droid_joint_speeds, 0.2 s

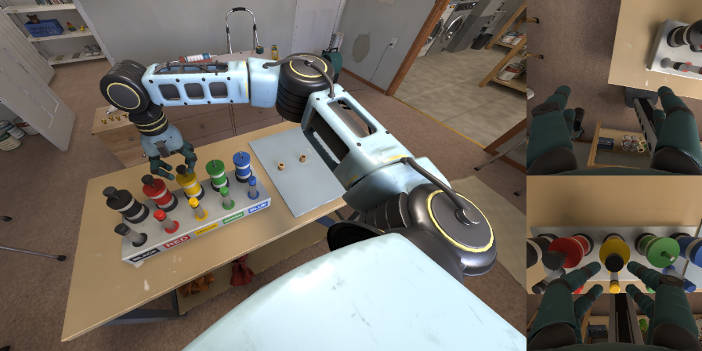R joints 100 18 -94 80 100 -92 162, 504 -36 223, 0 -1 -100, -17 -99 1, 34, tips 18 -25 131, 19 25 131, -19 24 131, -19 -25 131. L joints -15 130 20 99 -52 85 -71, 442 362 323, 0 0 -100, 0 -100 0, 112, tips 19 66 131, 19 -66 131, -19 -66 131, -19 66 131. Torso joints 718. Base. Head -35 52. Camera 115 -42 591, 50 -36 -79, -58 -81 0

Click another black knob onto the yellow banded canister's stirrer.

[0.01, 0.04, 0.01, 0.06, 0.01, -0.02, 0.02, 0.80, 0.000, 0.015, 0.000, 0.000, -0.014, 0.000, 0.000, -0.015, 0.000, 0.000, 0.014, 0.000, 0.00, 0.00, 0.00, 0.00, 0.00, 0.00, 0.00, 0.00, 0.000, 0.000, 0.000, 0.000, 0.000, 0.000, 0.000, 0.000, 0.000, 0.000, 0.000, 0.000, 0.000, 0.000, 0.000, 0.00, 0.00, 0.00]
